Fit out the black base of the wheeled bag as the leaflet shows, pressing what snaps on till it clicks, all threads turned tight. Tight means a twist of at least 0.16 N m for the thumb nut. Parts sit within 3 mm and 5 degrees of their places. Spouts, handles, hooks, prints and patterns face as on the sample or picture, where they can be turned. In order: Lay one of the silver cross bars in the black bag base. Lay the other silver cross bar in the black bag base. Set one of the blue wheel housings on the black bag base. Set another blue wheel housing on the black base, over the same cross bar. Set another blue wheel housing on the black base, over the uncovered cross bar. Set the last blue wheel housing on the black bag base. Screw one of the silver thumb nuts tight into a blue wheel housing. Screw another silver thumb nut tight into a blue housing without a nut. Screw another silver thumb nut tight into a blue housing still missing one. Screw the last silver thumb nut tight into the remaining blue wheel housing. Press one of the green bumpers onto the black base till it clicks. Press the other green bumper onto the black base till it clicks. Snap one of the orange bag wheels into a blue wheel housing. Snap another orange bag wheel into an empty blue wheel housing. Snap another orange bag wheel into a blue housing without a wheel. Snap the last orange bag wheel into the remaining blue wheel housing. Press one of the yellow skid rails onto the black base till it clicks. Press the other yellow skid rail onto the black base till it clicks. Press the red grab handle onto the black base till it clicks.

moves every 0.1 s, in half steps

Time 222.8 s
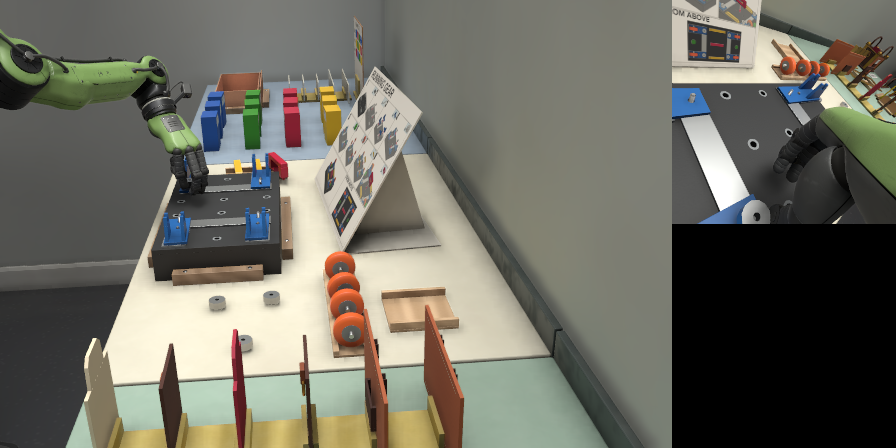C523 R431624582502600497562496421030t511527623i524572625m506572625r490541566e373560544

R501502528505492503500t502491501
R511500528505494503500t504493501
R520500522504494502500t506495501
R526500514503494500500t508500501
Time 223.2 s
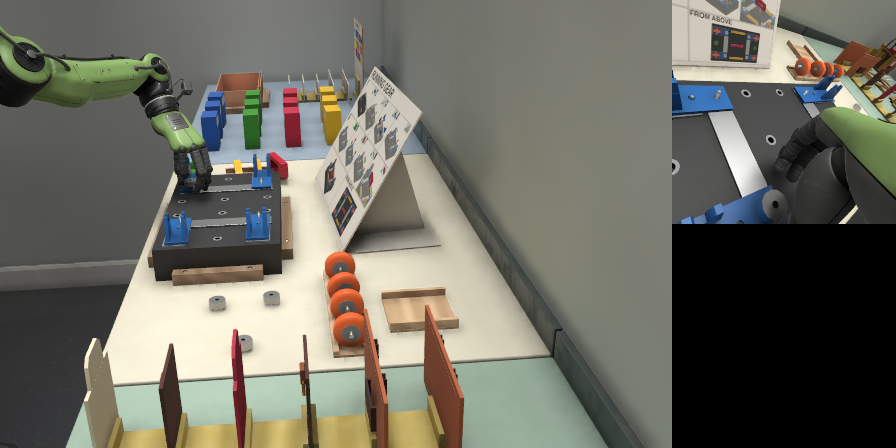C523 R432624587500600500566500425043t509515624i524572625m506572625r490541566e373560547

R530500503500494500500t508504500
R527498495500494500500t507507500
R521498484499494498500t504509500
R513498478497492497500t501509499
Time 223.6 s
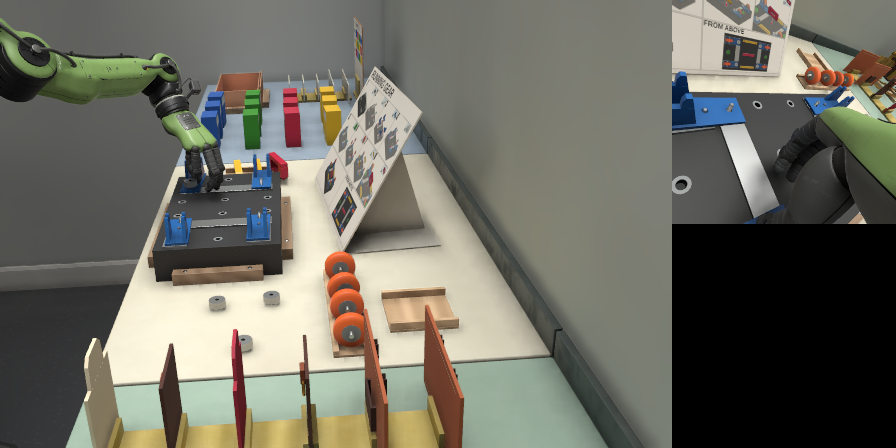C523 R437624587500600500569500428040t519517625i524572625m506572625r490541566e375558548

R501498477496492495500t498507499
R493498477496494495500t496505499
R483500480496494498500t494502500
R477500486496492498500t494500500
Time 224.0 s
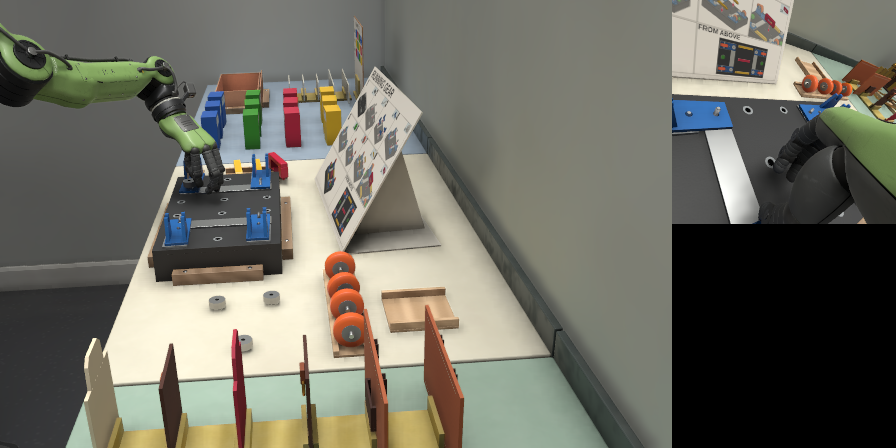C523 R437623582503600497573496431031t520527624i524572625m506572625r490541566e375559542

R472500495499492499500t493497500
R471502507503492500500t495494501
R476502518503494503500t496492501
R486502526504494504500t499492501
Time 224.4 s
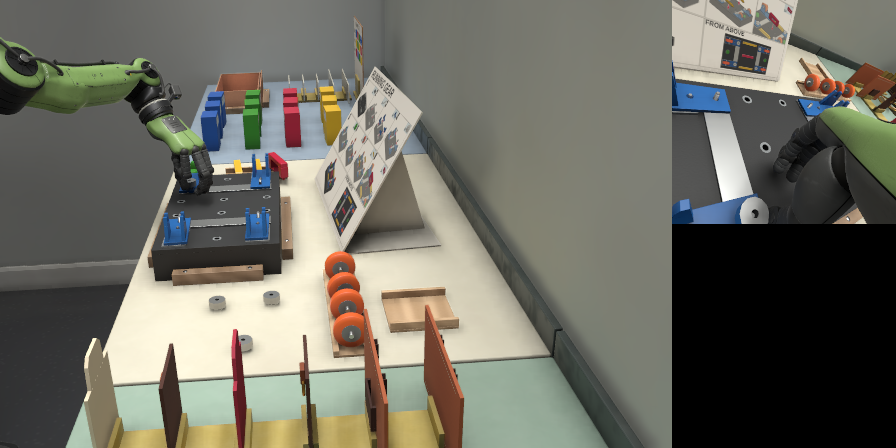C523 R432624583502600497576497435033t512524624i524572625m506572625r490541566e373561538

R498500531504494504500t501494500
R508500530504492504500
R517500525504492502500t505498501
R524500519503494500500t506501501
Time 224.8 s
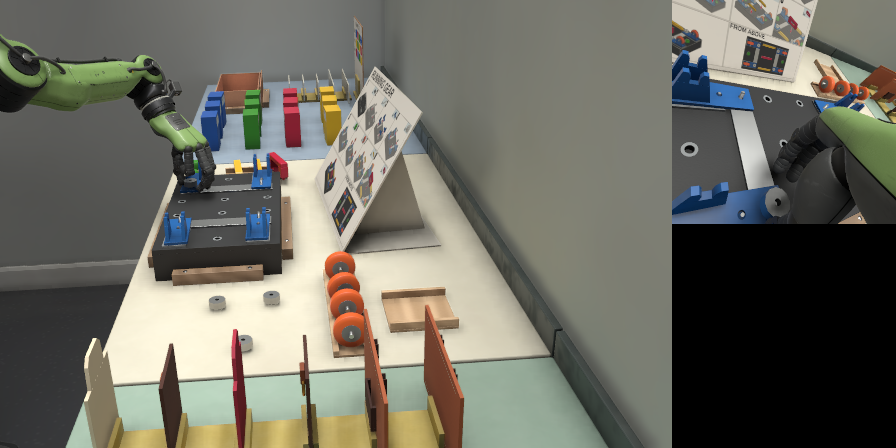C523 R432624589500600500580500440041t511516624i524572625m506572625r490541566e373561542

R529500506500494500500t505503500
R530498498499494498500t504506500
R525500486497494497500t502507499
R518498478497492497500t500507499
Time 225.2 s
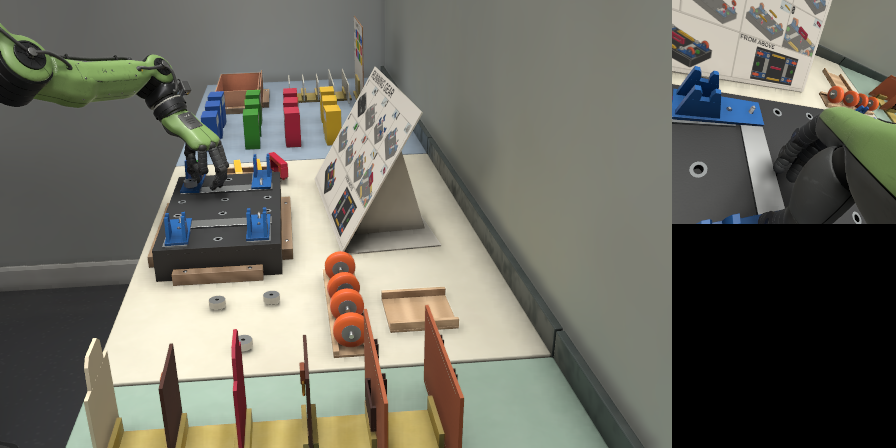C523 R438624589500600500582499443038t518519625i524572625m506572625r490541566e375559543

R506498473496492495500
R496498474496494495500t497503500
R486500475496494495500t496501500
R480500483497494497500t496499500
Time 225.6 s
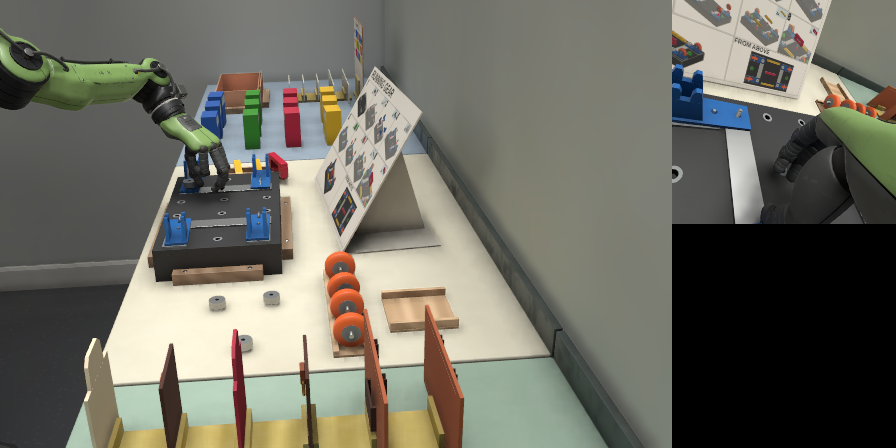C523 R439624584504600497585495447031t518526624i524572625m506572625r490541566e375559537

R484502490499496498500t496497500
Rt496495501
Rt497494501
Rt498493501
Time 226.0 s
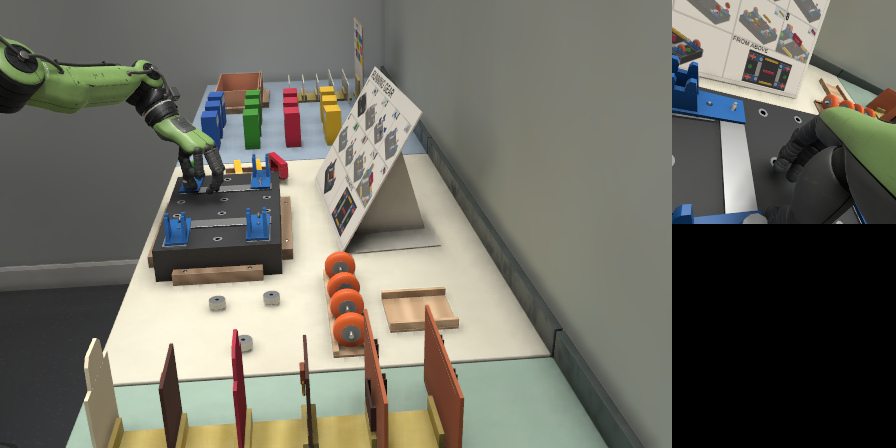C523 R437624582504600497586495449032t513526624i524572625m506572625r490541566e375559535

Rt499493501
R489500502500496500500t500492501
R476500506500494500500t501492501
R474500513501494501500t502493501
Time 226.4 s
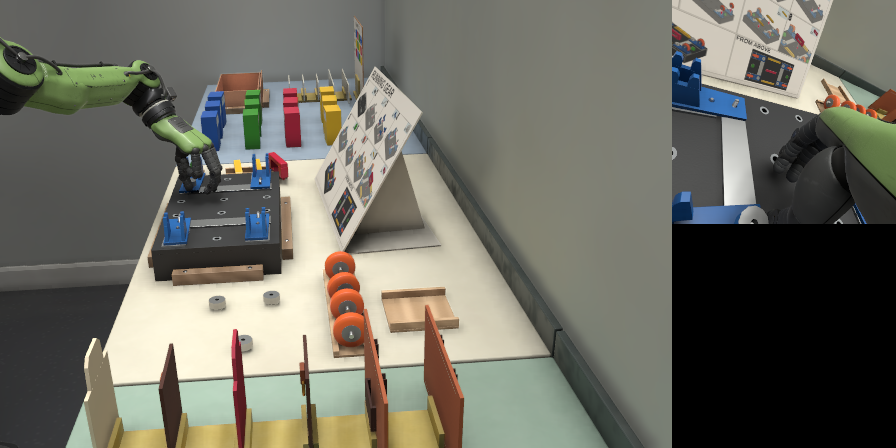C523 R434624582504600497587495451035t512522624i524572625m506572625r490541566e374560533

R480500520503494503500t503494500
R491500526503492503500t504496500
R500500530503492503500t504498500
R497500524503496503500t504501500
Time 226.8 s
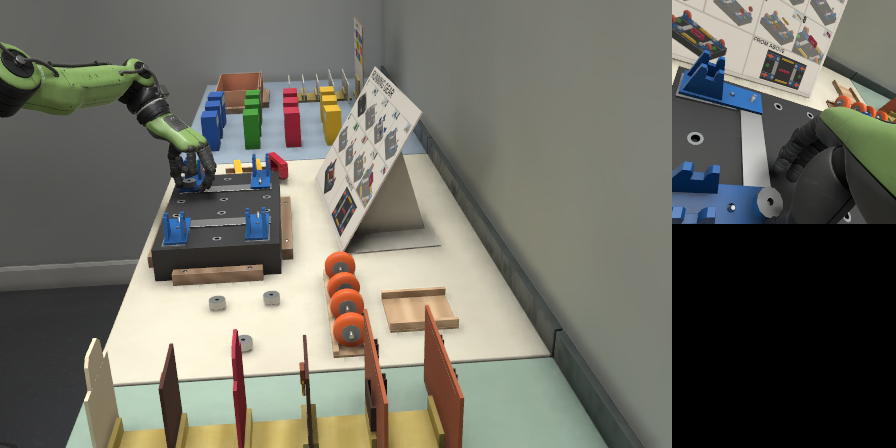C523 R432624587502600498589498455042t513515625i524572625m506572625r490541566e373561535

R489500515t504504500
R490500506t502505500
Rt499504500
R499500498500500500500
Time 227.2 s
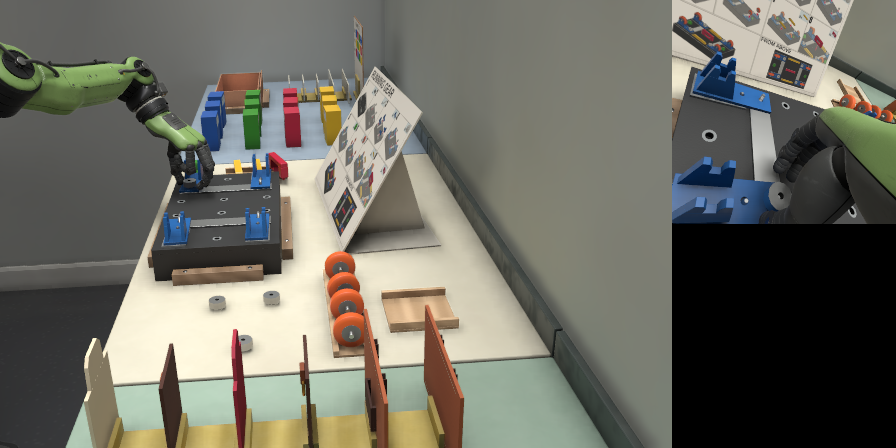C523 R430624590501600500590499456038t517520625i524572625m506572625r490541566e372562536

hold
hold
R503500500
R506498498
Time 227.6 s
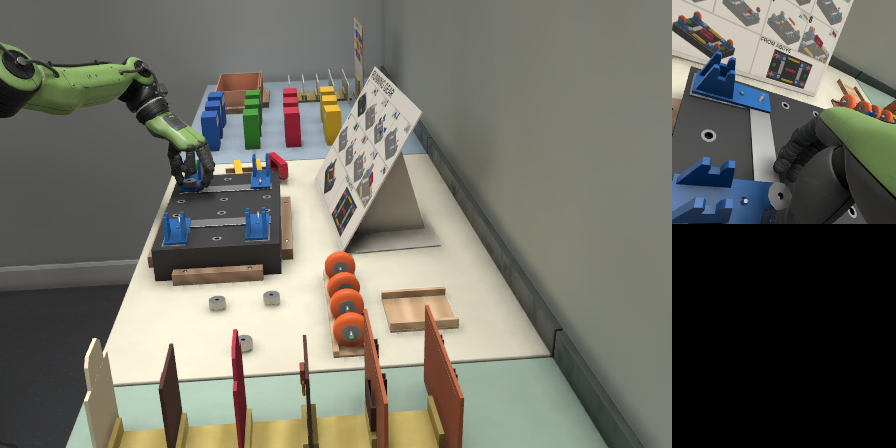C523 R431624589501600500590499456037t515520625i524572625m506572625r490541566e372562536

R515498502
R525500507t500501500
R529500506t500503499
R528500499t500506499
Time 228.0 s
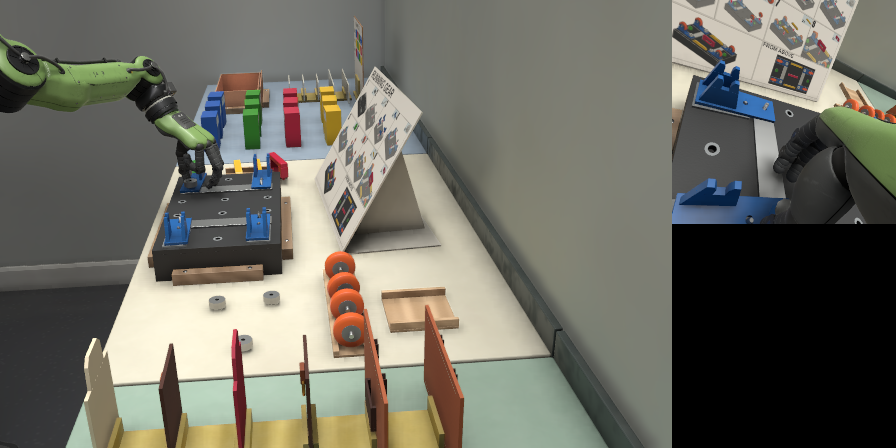C523 R435624591501600500590499456041t515516625i524572625m506572625r490541566e374560539

R526500490497500500500t500508499
R524498482497500497500t499508499
R513498472496500495500t498508499
R501500467496500495500t497505499
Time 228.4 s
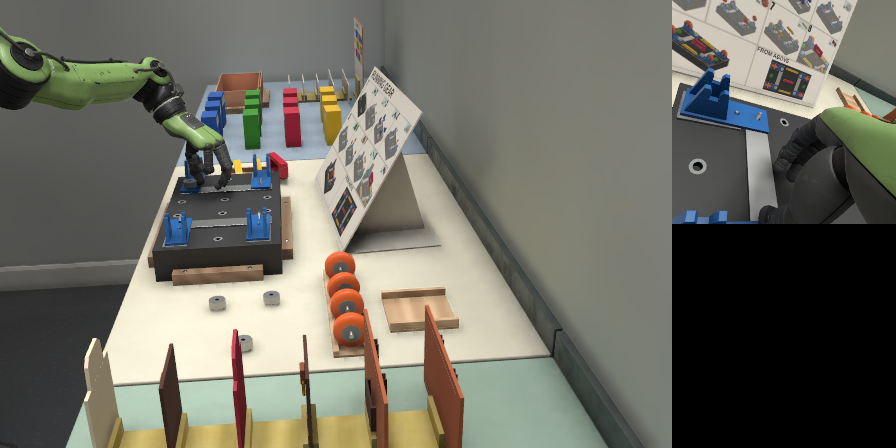C523 R439624587503600498590497456033t518524624i524572625m506572625r490541566e375559539

R489500470t495503499
R479500476497500497500t495500500
R472500487t495497501
R469500498500500500500t496494501
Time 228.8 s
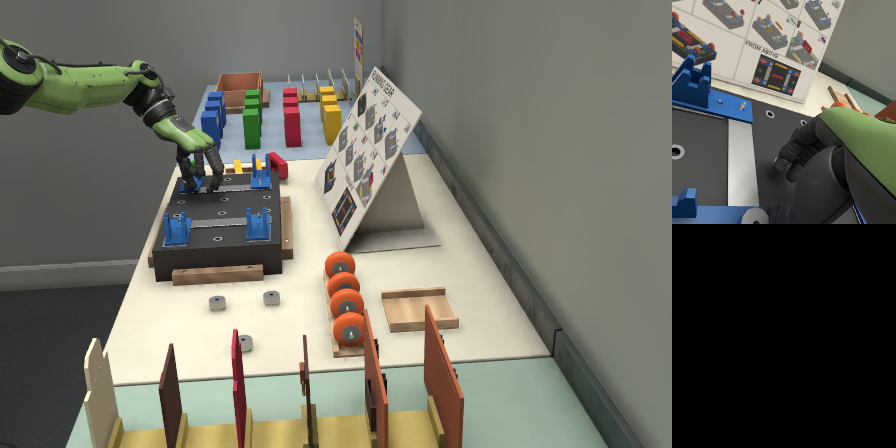C523 R435624583504600496590495456029t513528623i524572625m506572625r490541566e375560533

R471502510501500501500t498493501
R478502520503500503500t501492501
R488500526504500504500t502494501
R500500530t504496501
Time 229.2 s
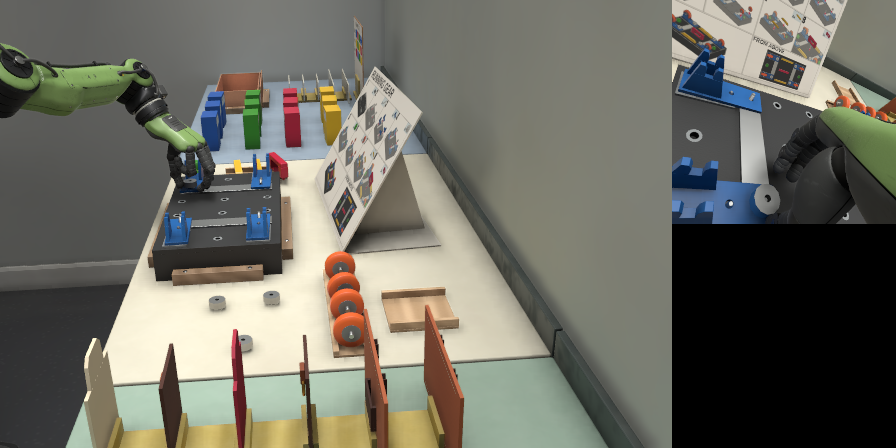C523 R431624587502600499590498456038t512519624i524572625m506572625r490541566e373561533

R511502528503500503500
R519502521t504501500
R526500512t503503500
R528500502t502504500
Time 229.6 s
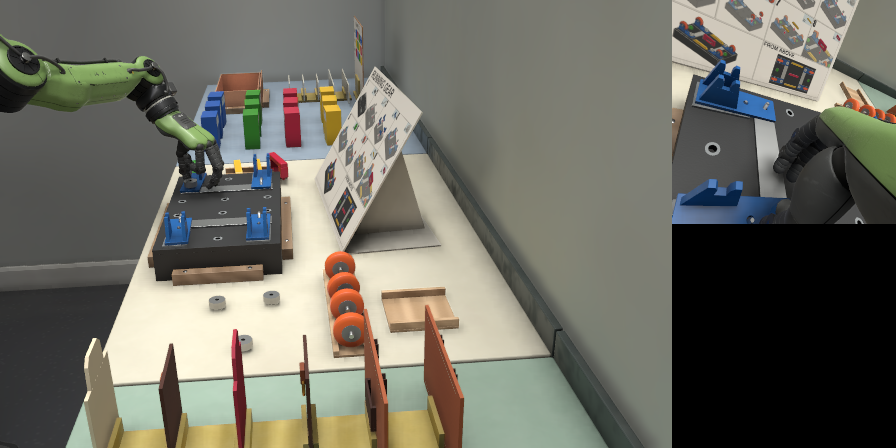C523 R435624591500600500590500456041t516516625i524572625m506572625r490541566e374561539

R528498489t501506499
R523498480497500497500t500506499
R512498474496500495500t499505499
R499498469496500495500t497504499
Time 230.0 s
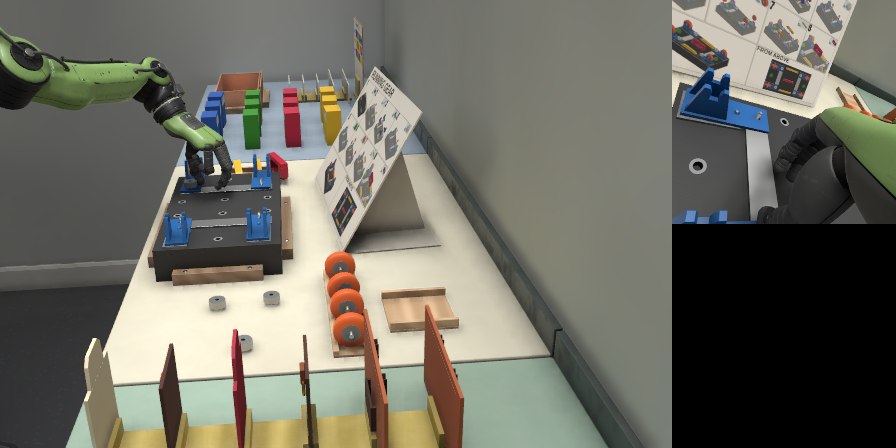C523 R439624587503600498590497456034t520523624i524572625m506572625r490541566e375559539

R488500471496500495500t495502500
R478500474t494500500
R471502485t494496501
R468502497t495493501
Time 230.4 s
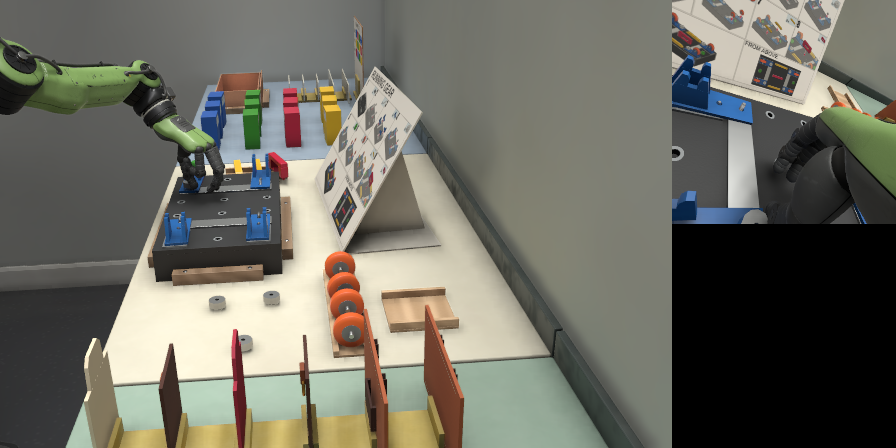C523 R436624583504600496589495456028t514529623i524572625m506572625r490541566e375559533

R468502509501500501500t497492501
R475502520503500503500t499491501
R488502526504500504500t501494501
R497500530t502496501
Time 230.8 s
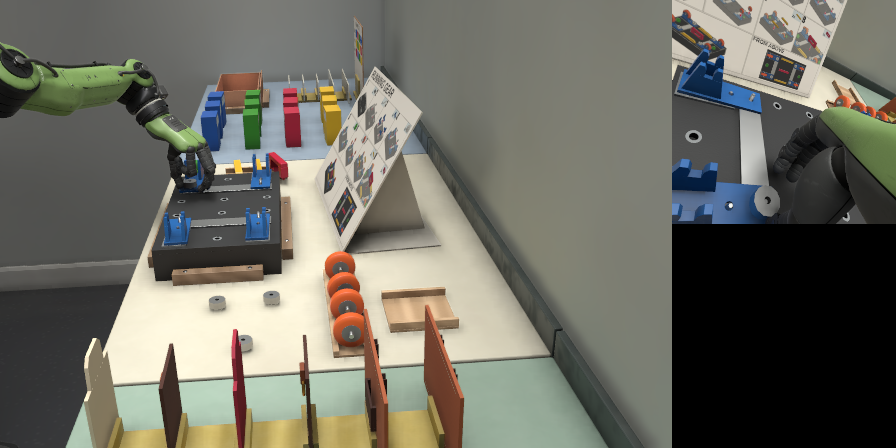C523 R431624587502600499590498456039t511518625i524572625m506572625r490541566e373561534

R496500522501500504500t503498500
R488502513t504501500
R488502505501500502500t502503500
Rt501503500
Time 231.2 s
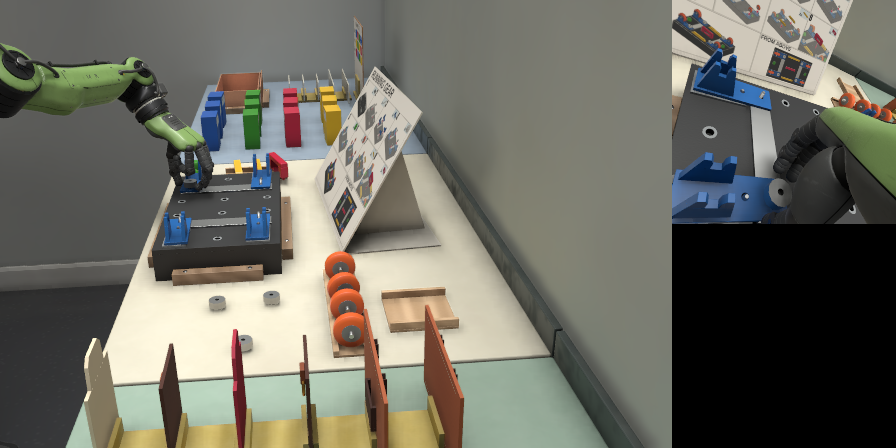C523 R430624590500600499590500456038t515519625i524572625m506572625r490541566e372562536

hold
hold
R500498503499488498500t500503500i500498500m500498500
R500496506499476498500t501505499i499497500
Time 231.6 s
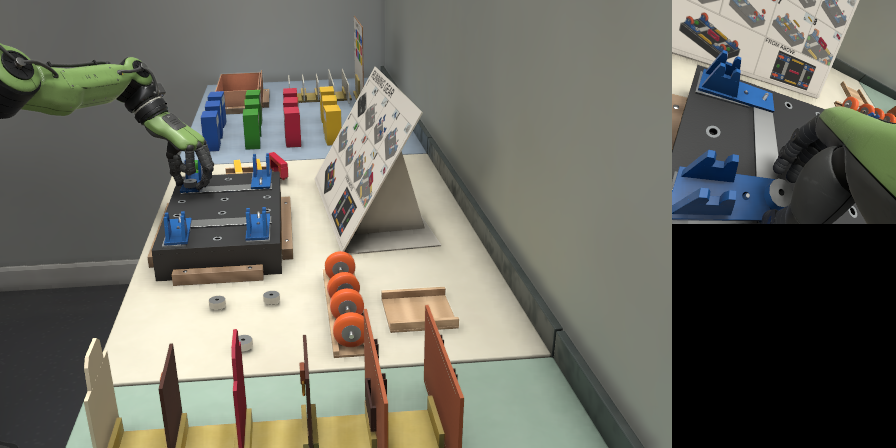C523 R430624590501600499592499461034t515522625i524571625m506571625r490541566e372562535

R498498501499472496500t500502500i500498500
R498500501499472496500
R500500500499482498500
hold
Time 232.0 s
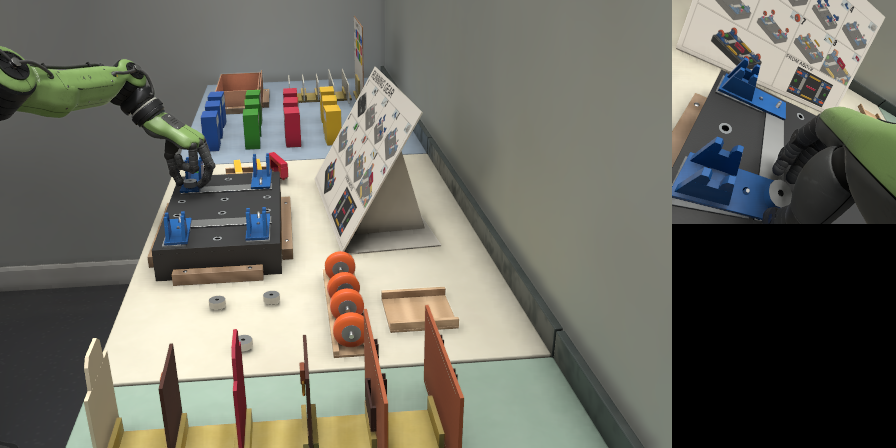C523 R430624590502600499597497476032t515523625i524570625m506570625r490541566e373561531

hold
R497502500t500505500i500495500m500496500
Rt500506500
Rt500506500i500494500m500495500
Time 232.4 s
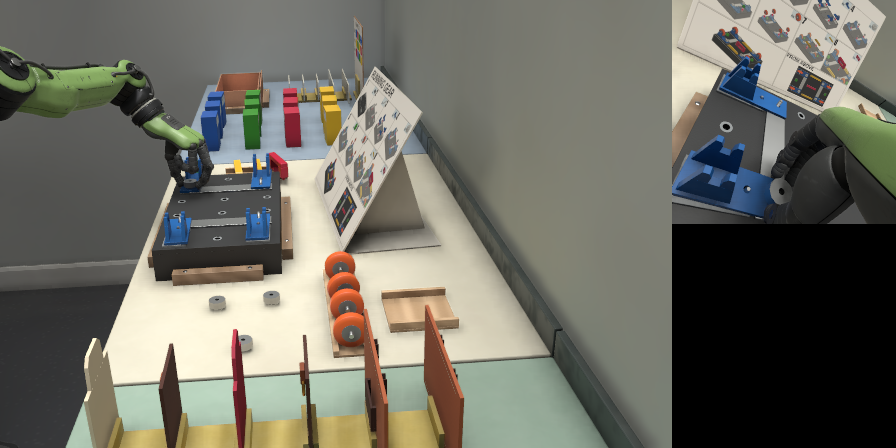C523 R430624590502600499597497476025t515527625i524566626m506567625r490541566e372561530

R500500500t500501500i500494500m500495500
Ri500494500m500495500
Ri499499499m500495500
Rt501508498i499496499m500498499
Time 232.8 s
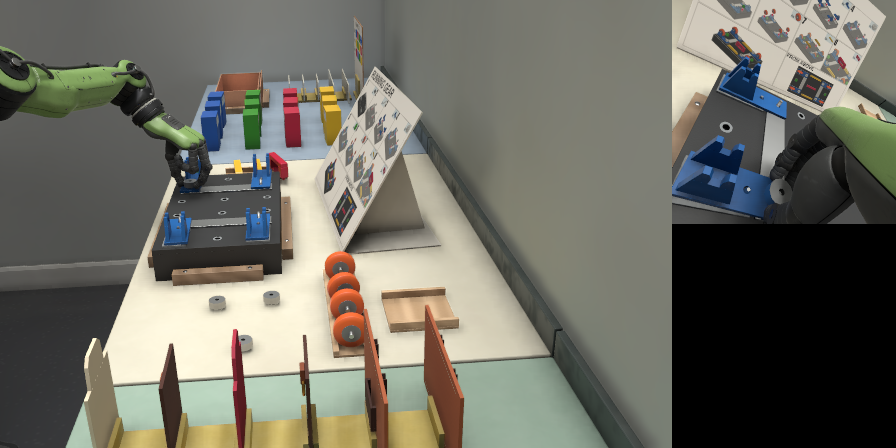C523 R430624590502600499597497476021t515526625i524562625m506562626r490541566e372561530

Rt502523493i498490496m499493496r500500498
Rt503529490i498486496m499490495r500500497
R500500500500502500500t503527490i498487495r500500497
R500500500501512502500i497487495m500489495r500500497
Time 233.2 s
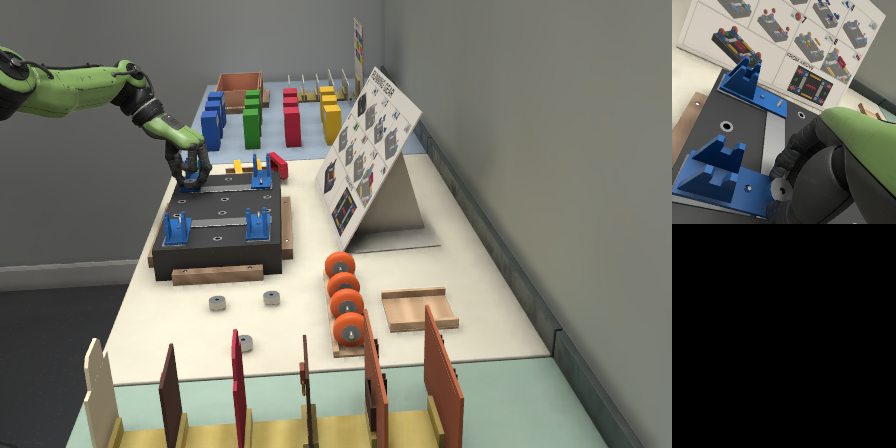C523 R430624590502600499597498475017t514530624i524561625m506562625r490541562e372561531

R502500499503524503500r500500497
R502500499503540503500i497486495
R500500500504554505500r500501497
R500500500503560503500
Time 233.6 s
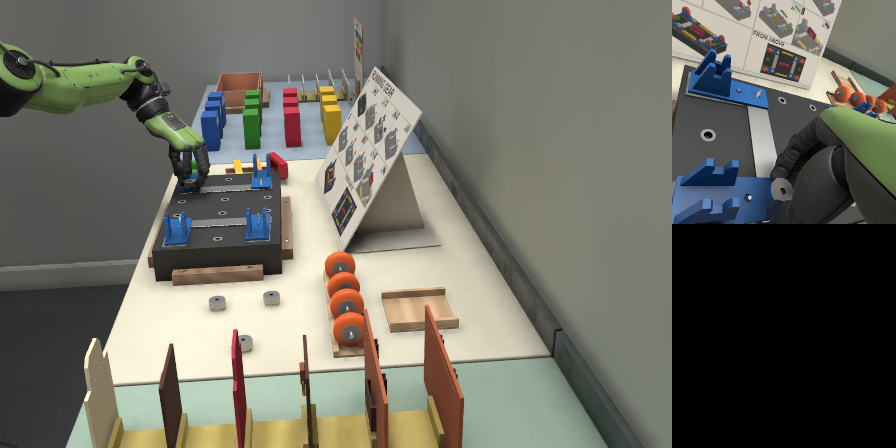C523 R430624590500600501584501445017t514530624i524561625m506562625r490541559e372562538

R500500500503562503500
R500500500500562503500r500501498
R500500500498562501500t505526491
R499500501499562499500t506529489i498485495m499487495r500501498
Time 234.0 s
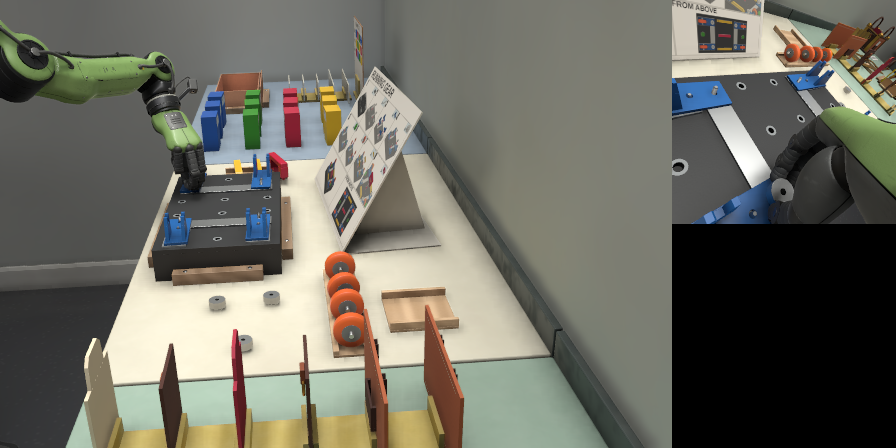C523 R430624590499600502551502414017t512529624i524560625m506562625r490543556e373560552

R498500501499560498500t508533486i497484494m499485493
R500500500497558500500t509536484i497483493m499483492
R500500500497556500500
R498500501497542500500t511535484
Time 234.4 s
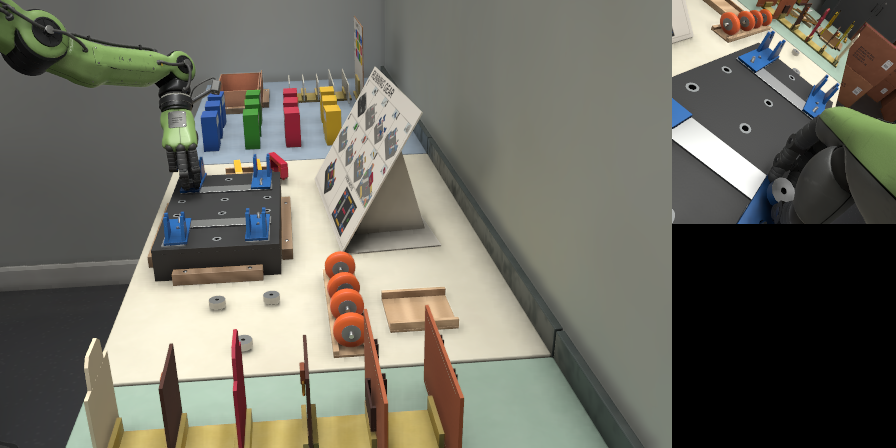C523 R430624590500600500515500401015t509531624i525559625m505562625r490543556e375552567

R497498500498526501500
R499498498500512500500
hold
Rt512534485i495484493m500481491
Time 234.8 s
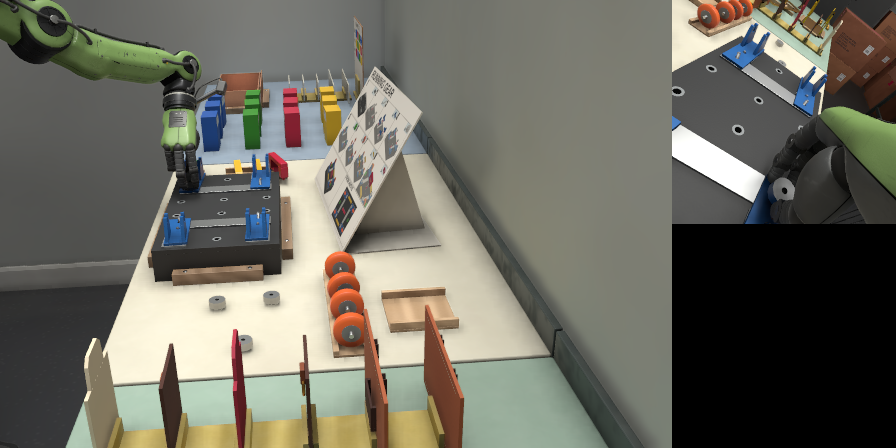C523 R430624590500600499504499400015t511531623i526559625m505563625r490543556e376548572

hold
Rt510526490i496487495m500485493
Rt503510497i498496498m499495498
Rt499500500i500501500m499501500
Rt499499500i500502500m499502500
Rt500498500i500503500m500503500
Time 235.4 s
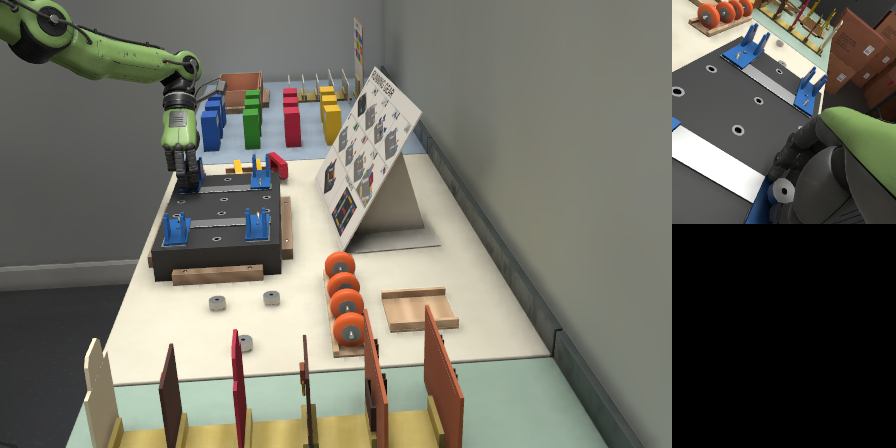C523 R430624590500600499504499400020t510529624i526561625m506565625r490543556e376548572

Rt501497500i500503500m500504500
Rt503493500i499508500m500506500r500498504
Rt503495500m500503500r500499505
Rt503498500i499505500r500499505
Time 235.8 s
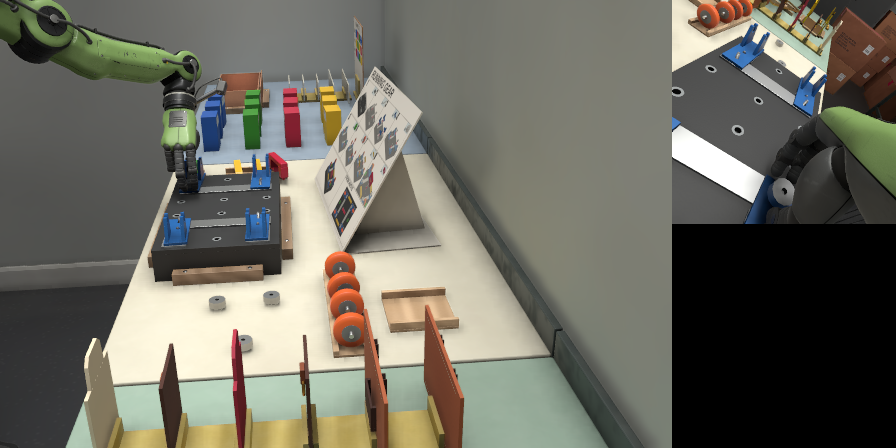C523 R430624590500600499503499400030t513524624i525569625m506571625r490542559e376548572

R498500501t503498501i499502500r500499506
Rr500499505
Rt502498501m501500500
Rr500500502
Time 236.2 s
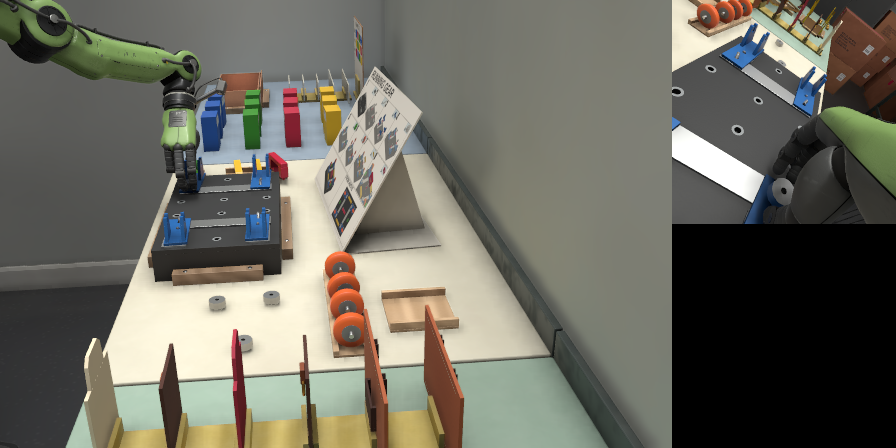C523 R430624590500600499503499400031t515524624i524570625m506571625r490541565e376548572

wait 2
Rt501497500
hold
R500500500500492500500t500496500
R500500500500482500500
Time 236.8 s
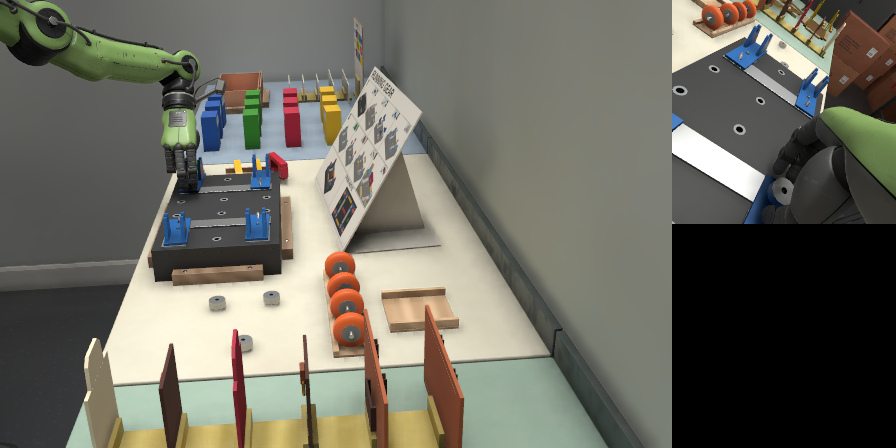C523 R430624590500600499508499400031t516524624i524570625m507571625r490541566e376549571

R500500497500466500500t499496501
R499500498503452500500
R497500500503444500500
R497500500503440503500t498496500
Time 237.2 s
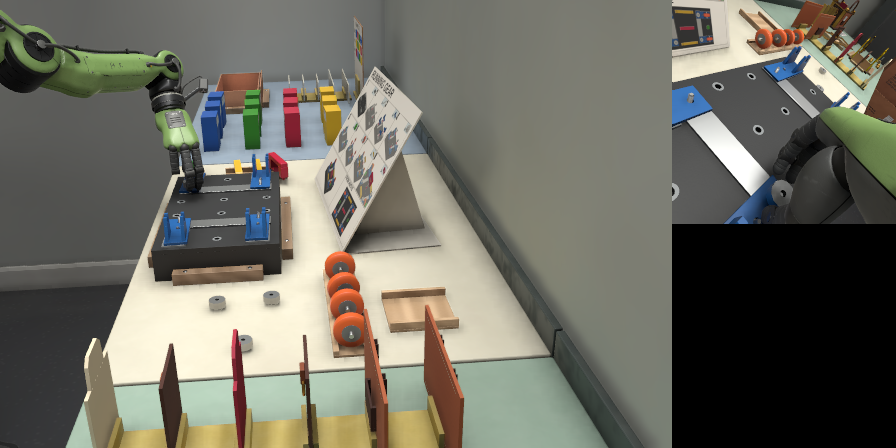C523 R429624590500600501542501409033t516523625i524571625m507571625r490541566e374557558

R499502498501438502500
R502500499502438499500t499501500
R500500500502438499500
R500500503499438498500
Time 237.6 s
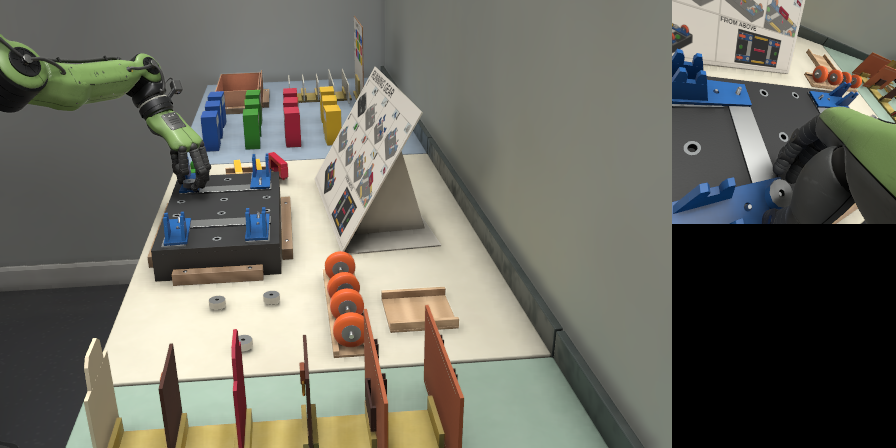C523 R429624590499600501574501433034t515522625i524571625m507571625r490541566e372561544

R500500503497440497500t500501500
R500500503496444495500
R498500501499454496500
R498502501499468496500
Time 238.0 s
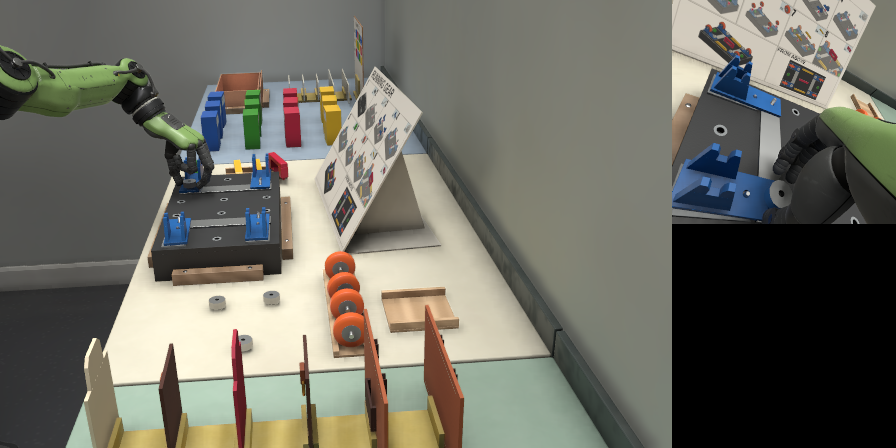C523 R430624590502600499595498468033t515523625i524571625m507571625r490541566e372561532

R498502501499484498500
hold
R500500500500500500500
R500500500
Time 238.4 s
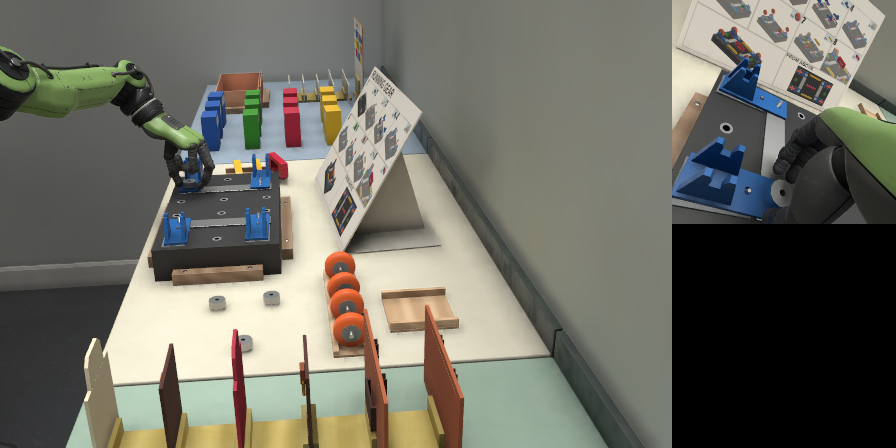C523 R430624590502600499597497476033t515523625i524571625m507571625r490541566e372561530

Rt500505500i500497500m500496500
Rt500506500i500496500m500495500
R499500498t500506500i500496500m500495500
Rt500501499i500496500m500495500
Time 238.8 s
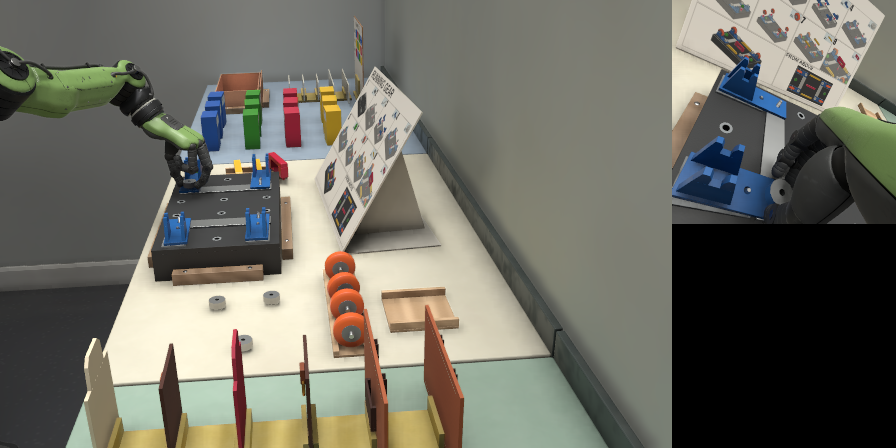C523 R429624590502600499597497475024t515527625i524566625m507565625r490541566e372561530

Ri500496500m500495500
Ri500496501m500495500
Ri500496500m499500500
Rt500500501i500494500
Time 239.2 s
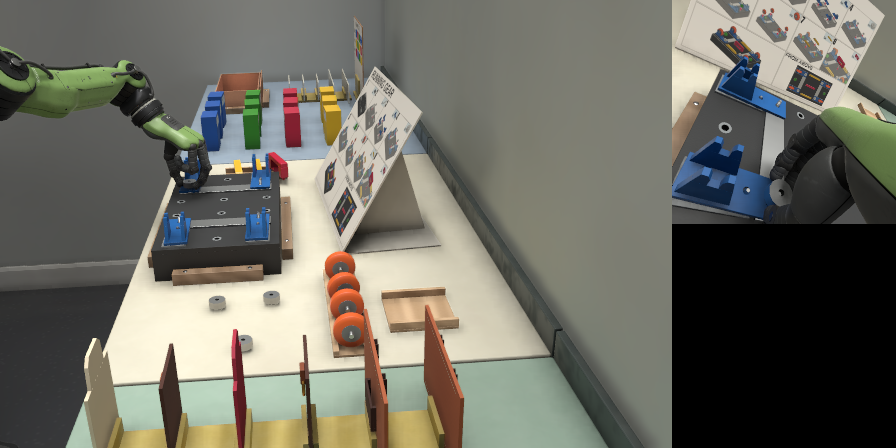C523 R430624590502600499597497475022t515525624i524562626m506562626r490541566e372561530

Ri499494499
Rt500507499i499496499m500495499
Rt501517495i498493497m500491497r500500497
R497500500501510502500t502524492i498489496m500488495
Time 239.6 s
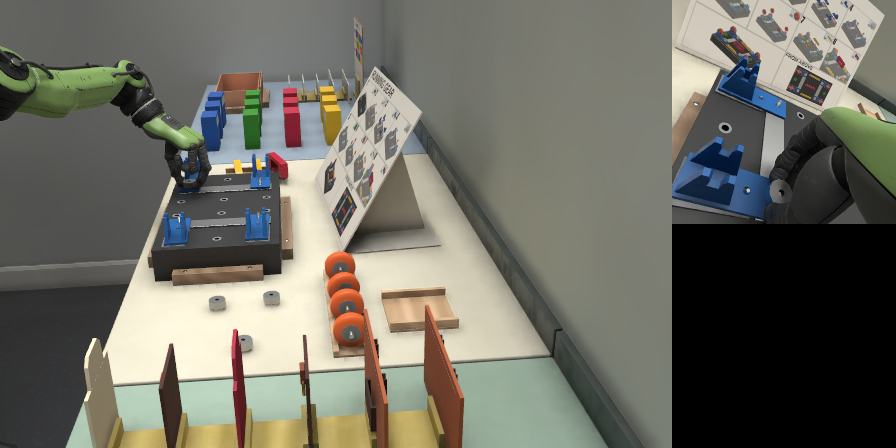C523 R430624590502600499597497475018t515527624i524560626m506561625r490541564e372561530

R499498498503524503500t502525491i498487495m500489495r500500497
R500498500503540503500r500500497
R500498500504554505500
R500498500503560503500t504524492m499488495r500500497
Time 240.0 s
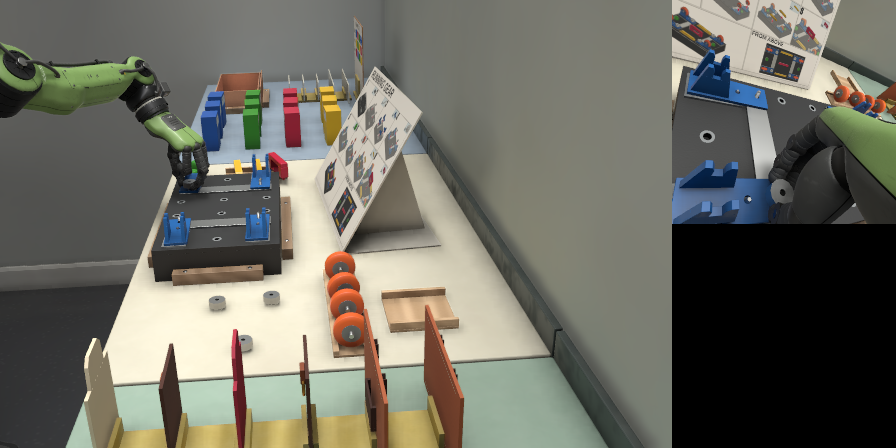C523 R430624590500600501587500450016t512529624i525559625m507561625r490541561e372562537

R500498500501562504500t507527490i496488495m499485493r500500497
R497498500500562503500t510530488i496487495m499483492
R497498500500562500500t512533486i496486494m498482491r500501497
R497498500499562498500t513533486i497485494
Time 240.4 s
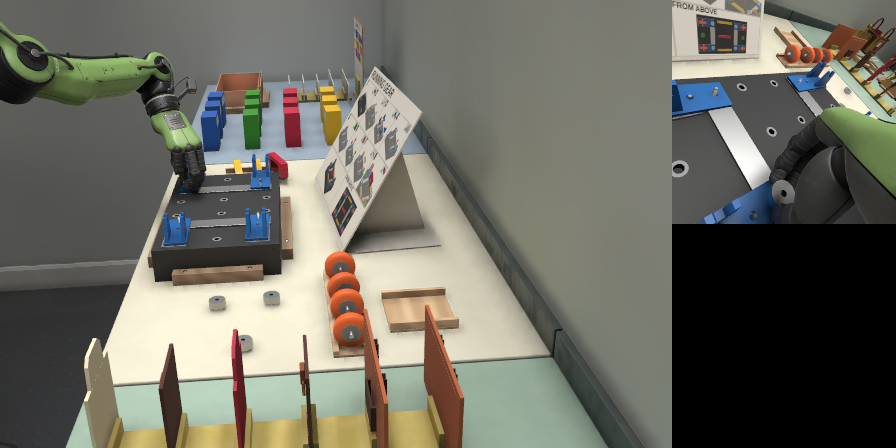C523 R430624590500600502551502414016t508529623i524558625m506561625r490541557e373560551

R496498501497562500500t514533485m498481490
R498498501497560500500t515533486r500501499
R498498501497556500500
R498498501497542500500t517532486i495484493r500501499
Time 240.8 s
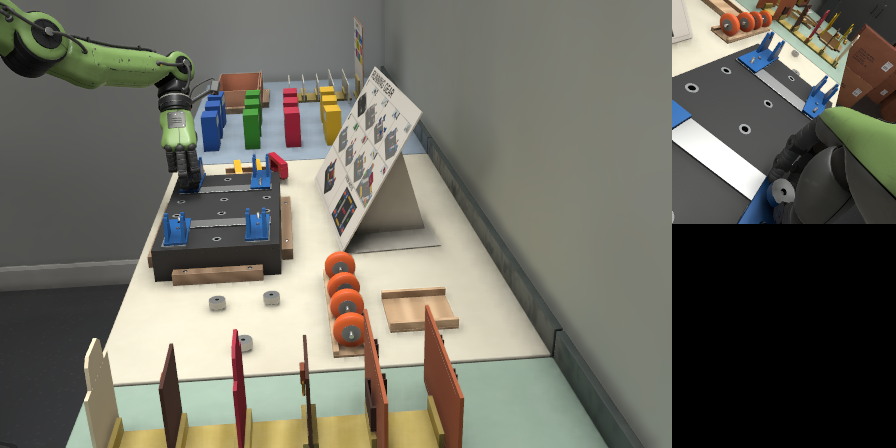C523 R430624590500600499512499401014t507531623i525558625m505561625r490542556e375553566

R498498501498526501500
R497498500500514500500
Rt518532486i497481492m500486493
R501498502
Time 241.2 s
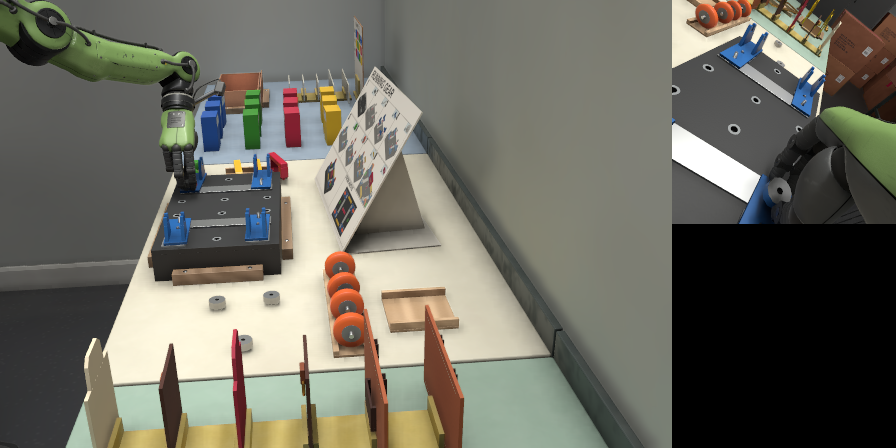C523 R429624590500600498504498400013t510530623i526560626m505556623r490543555e376549571

hold
Rt513525491i495484494m501493497
Rt504509498i497494498m500498499
Rt499499500i499500500m500501500
R506498500t500498500i500502500m499502500
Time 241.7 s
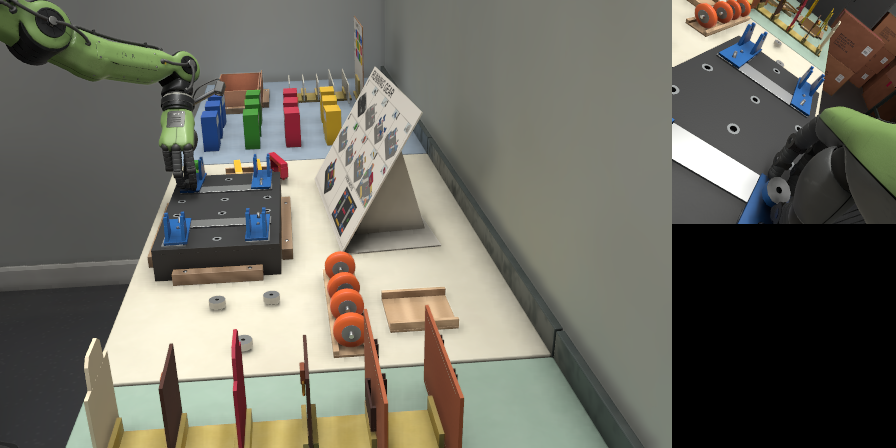C523 R429624590500600498503498400016t509529623i526562626m505557624r490543555e376549572

Rt501497500i500503500m500503500
Rt501496500i500504500m500504500
Rt503493500i499508499m501511500r500498505
Rt503496501i498506500m501512501r500499505
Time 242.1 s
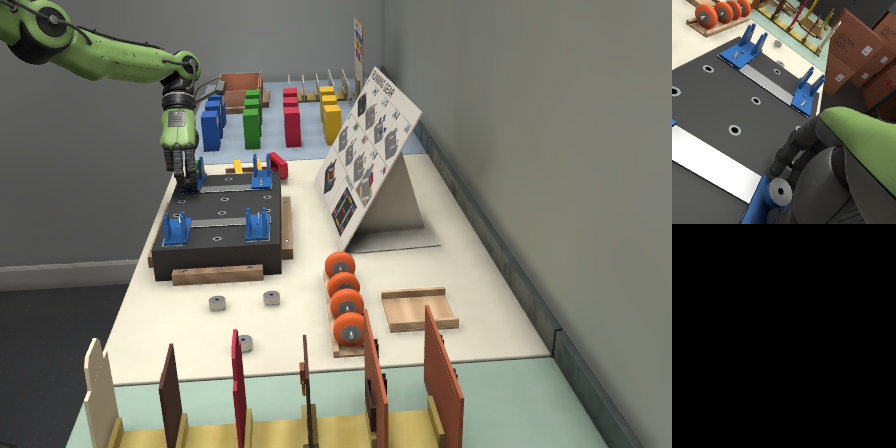C523 R429624590500600499503499400026t511524623i526567626m505564624r490542557e376548572

Rt503499501m502508501r500499505
Rt503500501i499501500m501502501r500499506
hold
Rt501500500
